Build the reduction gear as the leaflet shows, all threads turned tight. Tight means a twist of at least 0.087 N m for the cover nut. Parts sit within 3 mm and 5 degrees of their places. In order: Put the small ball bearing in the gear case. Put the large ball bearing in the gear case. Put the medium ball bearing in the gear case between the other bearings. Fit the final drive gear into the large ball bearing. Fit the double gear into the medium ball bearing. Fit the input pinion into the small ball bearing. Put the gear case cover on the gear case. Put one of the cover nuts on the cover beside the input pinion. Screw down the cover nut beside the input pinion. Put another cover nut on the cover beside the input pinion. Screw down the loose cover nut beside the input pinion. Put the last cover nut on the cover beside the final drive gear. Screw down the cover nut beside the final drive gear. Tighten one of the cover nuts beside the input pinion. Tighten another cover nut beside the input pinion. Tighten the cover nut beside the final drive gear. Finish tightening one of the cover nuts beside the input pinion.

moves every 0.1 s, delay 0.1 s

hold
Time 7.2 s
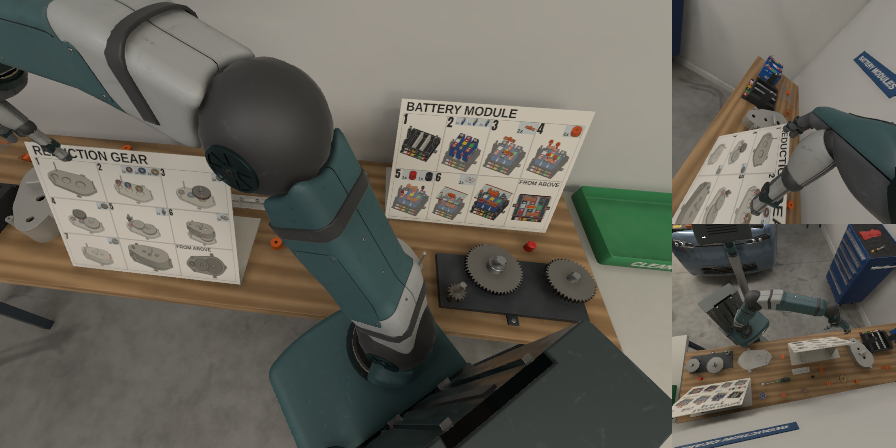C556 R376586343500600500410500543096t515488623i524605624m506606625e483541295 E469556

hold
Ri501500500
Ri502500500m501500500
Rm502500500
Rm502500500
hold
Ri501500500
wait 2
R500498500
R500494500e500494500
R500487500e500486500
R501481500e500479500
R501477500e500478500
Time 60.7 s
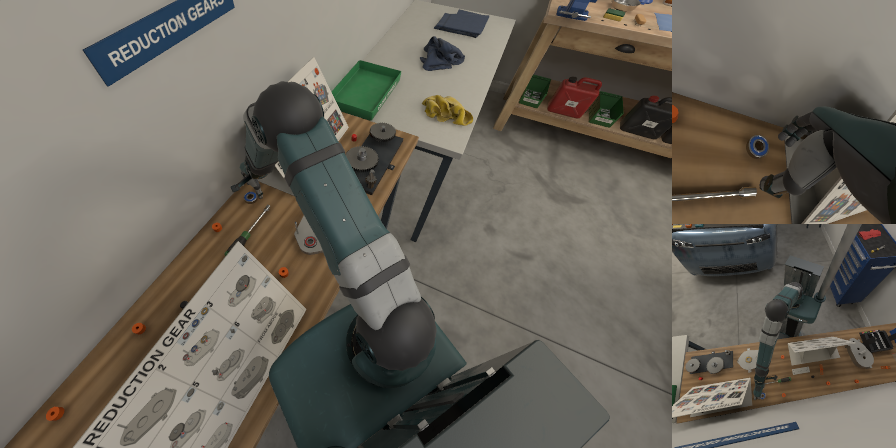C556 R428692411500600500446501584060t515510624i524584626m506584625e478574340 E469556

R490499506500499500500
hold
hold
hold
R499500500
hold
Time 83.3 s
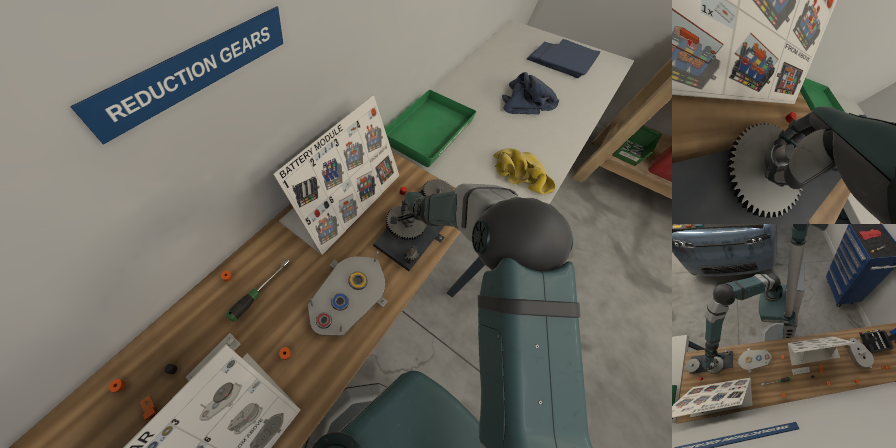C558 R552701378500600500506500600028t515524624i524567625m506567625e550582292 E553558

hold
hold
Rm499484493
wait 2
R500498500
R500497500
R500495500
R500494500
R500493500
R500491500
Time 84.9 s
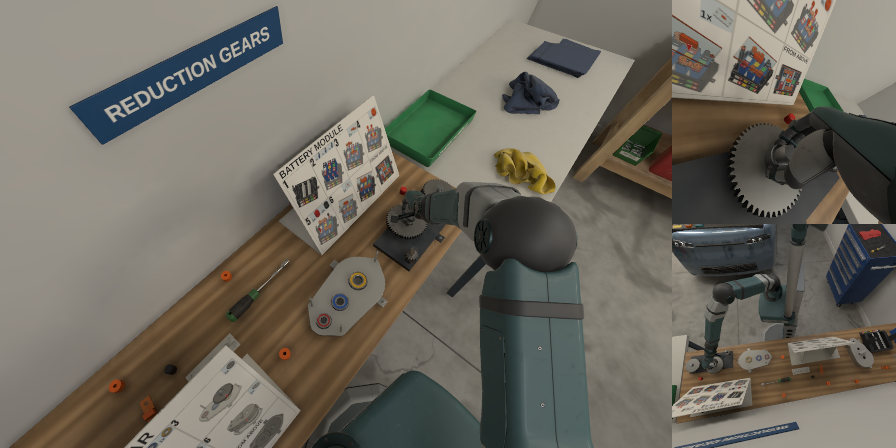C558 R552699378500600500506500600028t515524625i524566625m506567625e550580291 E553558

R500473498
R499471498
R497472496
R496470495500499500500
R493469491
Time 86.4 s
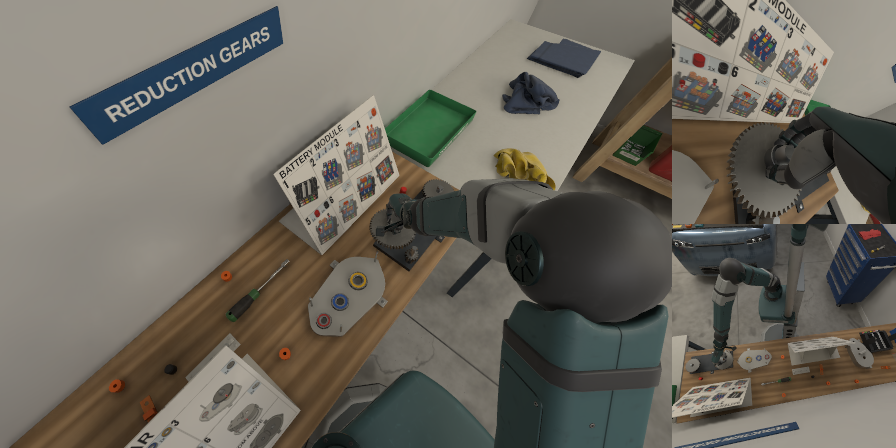C558 R534677355500600501494499600028t515524625i524566625m506567625e542555272 E553558

R472495467500494500500
R474495468500494500500
R475495470500494500500
R478497473499494500500
R480499476499495500500
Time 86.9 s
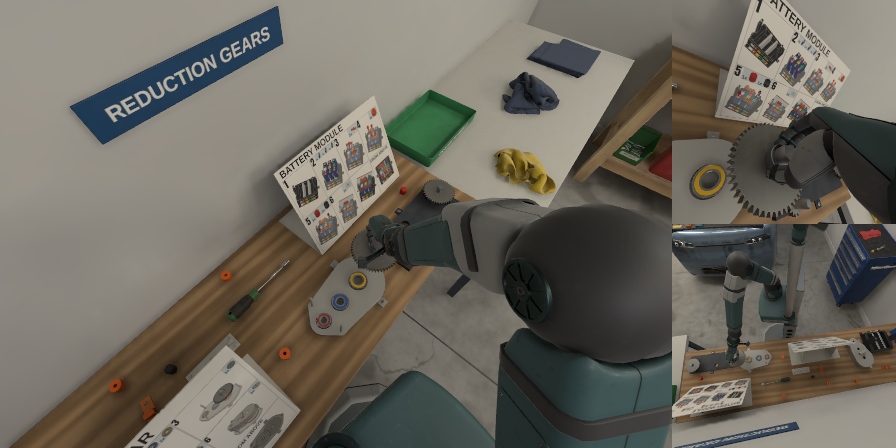C558 R521677339500600500483500599028t515524625i524566625m506567625e537549266 E553558

R483500479500495500500
R486501483500496500500
R490503487500497500500
R493505492
R496503496
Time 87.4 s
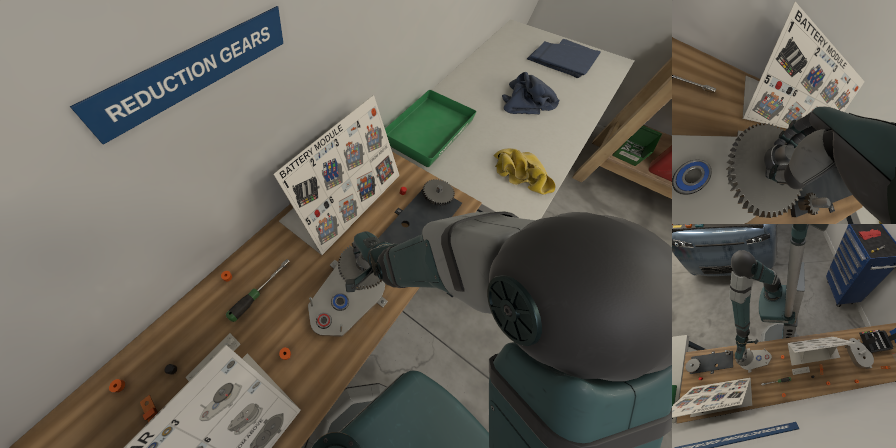C558 R513680330500600500475500597028t515524625i524566625m506567625e533549264 E553558

Rt504535486
R500495499500500500500
hold
hold
hold
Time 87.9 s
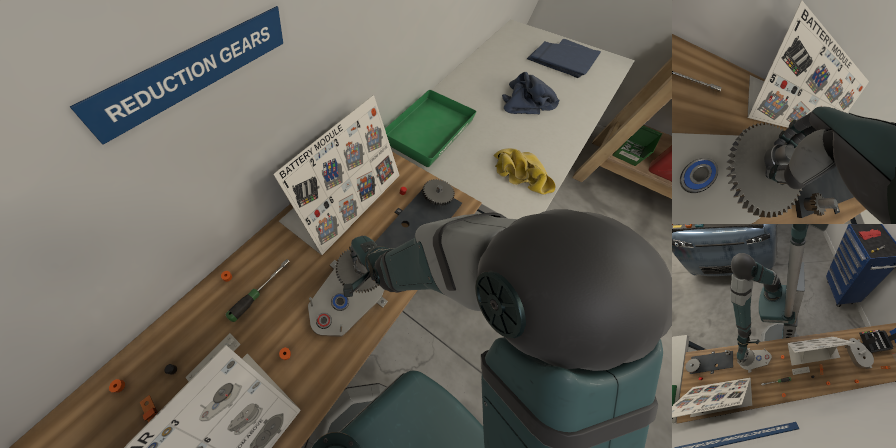C558 R512682329500600500475500597027t515525624i524567625m506567625e532550265 E553558

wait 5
R501494498
hold
hold
hold
R500502499
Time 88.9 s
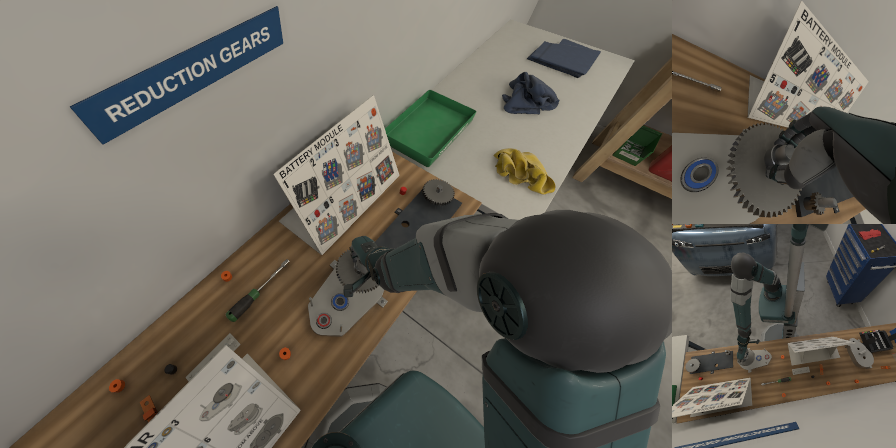C558 R512682329500600500475500597027t515525624i524567626m506567625e532550265 E553558

R500510499501499500500
R500516498
R500517499501499500500
R500516498
R500513498
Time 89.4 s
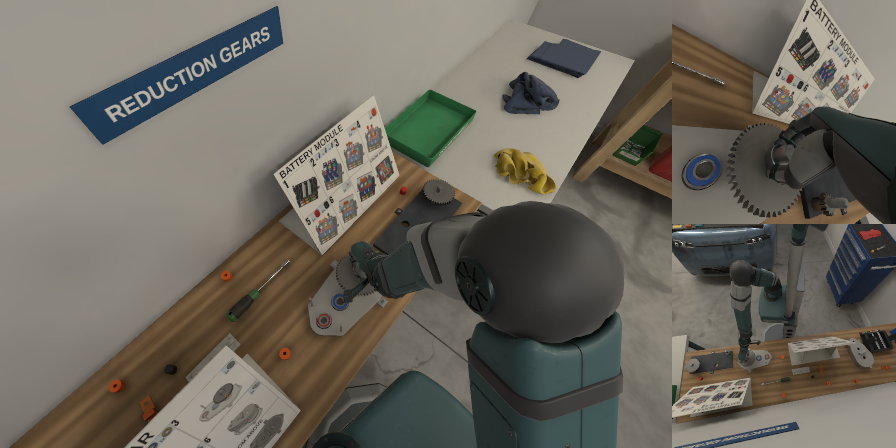C558 R512690328500600501474499597027t515525624i524567626m506567625e531555271 E553558

R500509499
R500505499
R500502499
R500500499
R500499499
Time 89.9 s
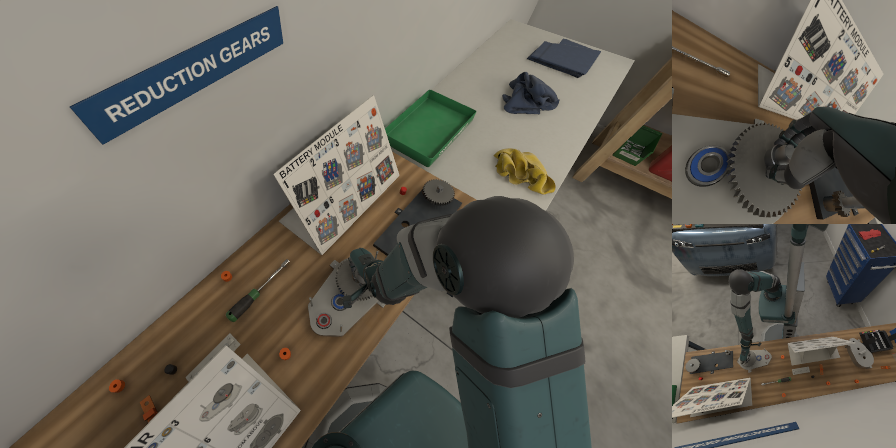C558 R512697328500600501474499596027t515525624i524567626m506567625e529560276 E553558

R501500499
R501501499
R501500499
R500500499500499500500
R500501499
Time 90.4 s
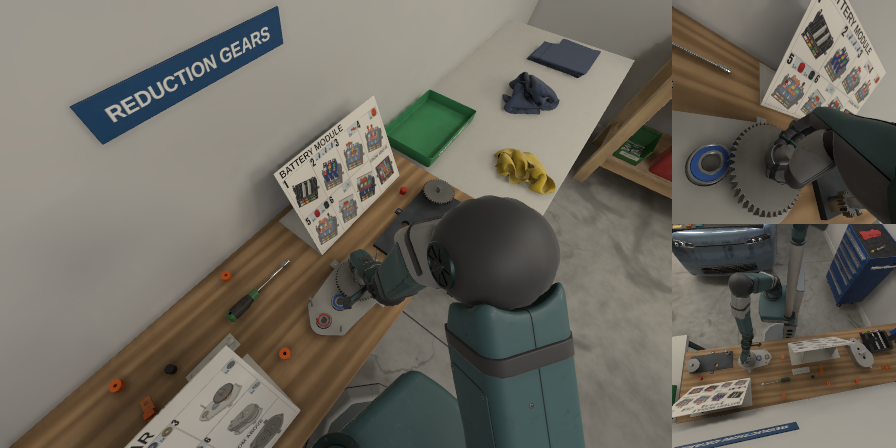C558 R512699329500600501474499596027t515525624i524567626m506567625e529562277 E553558

R500501498
R501501498500500500500
hold
hold
hold
R500495500
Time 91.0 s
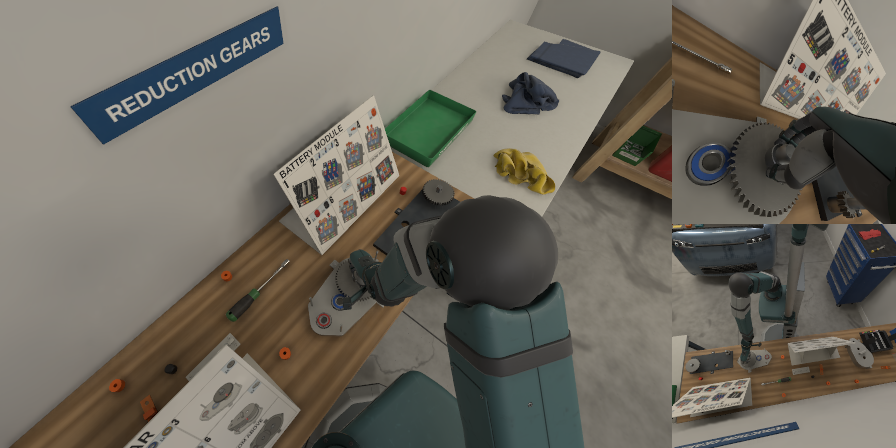C558 R512699329501600502473499596027t515525624i524567626m506567625e529562278 E553558

hold
R500496500
hold
R500495499
hold
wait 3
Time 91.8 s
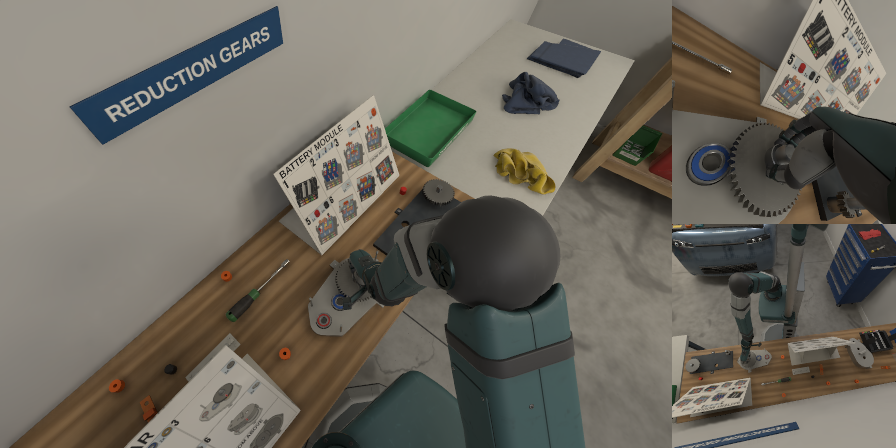C558 R511699328501600501473499596027t515525624i524567626m506567625e529562277 E553558

R500495499
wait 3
R500499499t502521494i498488497m500489496
Rt500504499i500498499m500498499
Rt500498500i500502500m500502500
Rt500497500i500504500m500504500
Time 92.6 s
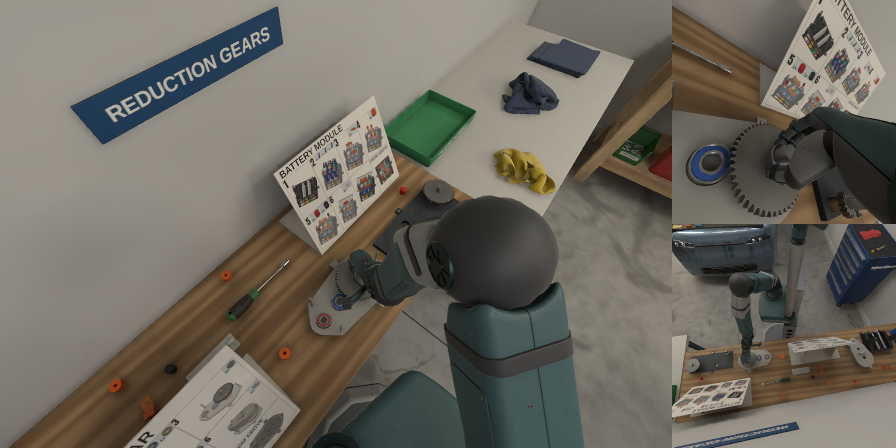C558 R511699329501600502473499596030t515524624i524568626m506568626e529562278 E553558

Rt500493500i500507500m500507500
R501500499t500495500m500507500
Rt500497500i500503500m500502500
Rt500501500
Ri500499500
hold
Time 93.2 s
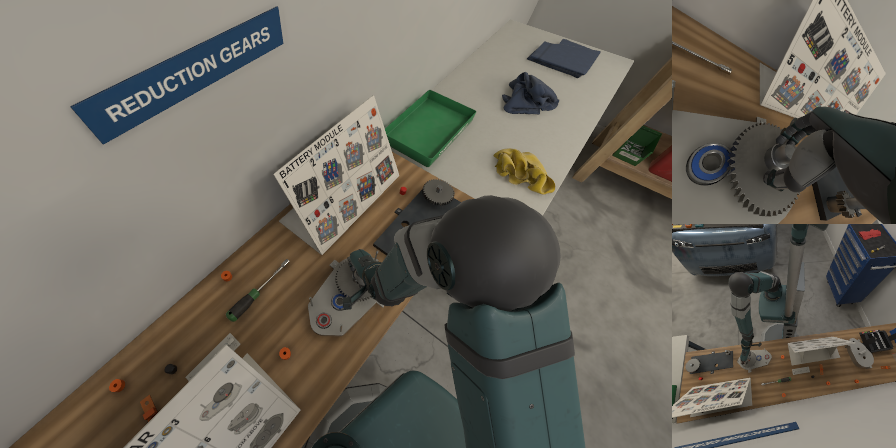C558 R512699329501600501473499596041t515519624i524574626m506574626e529562277 E553558

hold
R500496500
R500490500
R500480499
R500473499
R500472500
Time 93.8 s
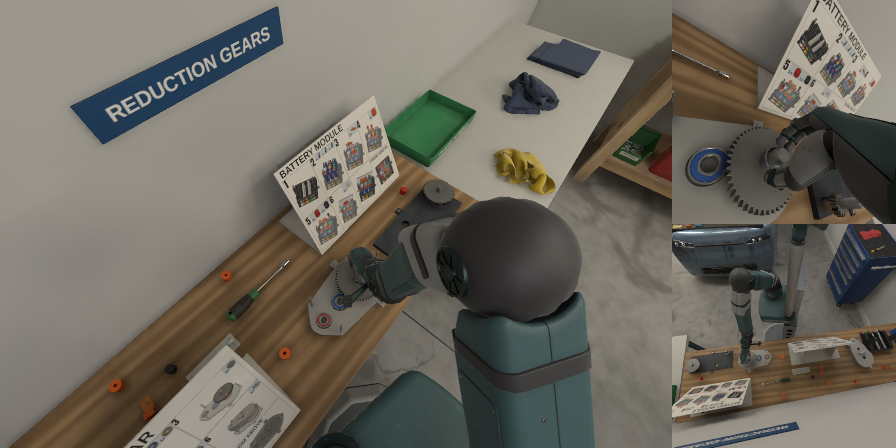C558 R511693328501600501473499596040t515519624i524574626m506574626e530559275 E553558

R500478500
R500488500
hold
hold
hold
hold
